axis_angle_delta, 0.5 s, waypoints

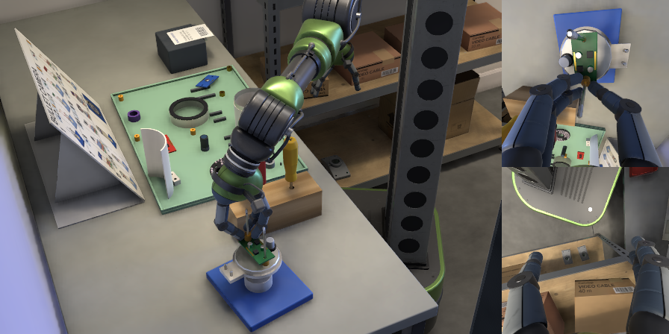R 115 -245 656, 6 15 -99, 91 40 12, 126, tips 0 -75 146, 12 74 147, -12 74 147. L 265 742 987, -8 -1 -100, 85 52 -8, 5, tips 0 12 146, 12 -12 148, -12 -8 146. Base. Camera 106 1667 1902, 12 -77 -63, -99 -12 -4

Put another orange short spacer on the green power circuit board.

right position: 0.0 0.0 0.0; index: 0.0 0.0 0.0; middle: 0.0 0.0 0.0
left position: 0.0 0.0 0.0; gripper: 1.6; thumb: 0.0 0.5 0.0; index: 0.0 -0.4 0.0; middle: 0.0 -0.7 0.1
base: 0.0 0.0 0.0
